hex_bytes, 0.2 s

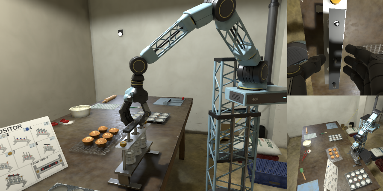R -53 309 894, -9 99 4, -94 -10 34, 45, tips 0 -35 176, 30 33 178, 0 33 178, -30 33 178. Base. Camera 566, -1 20 98, 100 3 0

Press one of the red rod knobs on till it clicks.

7FF81176A800800800B43800800800800800800800800800800800800800800800
